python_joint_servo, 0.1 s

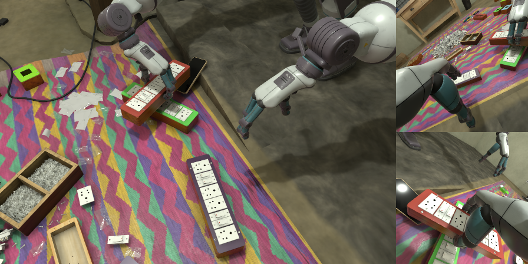R joints 83 14 -53 54 77 -75 -100, 749 -19 118, 0 0 -100, -49 87 1, 70, tips 22 13 153, 30 103 155, 6 104 154. L joints 24 23 3 117 17 -57 9, 580 335 217, 0 0 -100, -100 0 0, 119, tips 21 13 152, 30 -130 154, 6 -130 154. Torso joints 70. Camera 996 713 824, -30 -55 -78, -88 47 1
right.servo_j([1.455, 0.250, -0.933, 0.946, 1.352, -1.317, -1.737])
right.gripper.move(0.070)
right.move_thumb(0.022, 0.013, 0.153)
right.move_index(0.030, 0.103, 0.155)
right.move_middle(0.006, 0.104, 0.154)
left.servo_j([0.422, 0.401, 0.059, 2.047, 0.300, -0.997, 0.156])
left.gripper.move(0.119)
left.move_thumb(0.021, 0.013, 0.152)
left.move_index(0.030, -0.130, 0.154)
left.move_middle(0.006, -0.130, 0.154)
torso.move(0.070)

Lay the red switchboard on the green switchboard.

right.servo_j([1.457, 0.246, -0.932, 0.936, 1.351, -1.315, -1.741])
right.gripper.move(0.055)
right.move_thumb(0.024, 0.044, 0.148)
right.move_index(0.029, 0.082, 0.152)
right.move_middle(0.006, 0.093, 0.152)
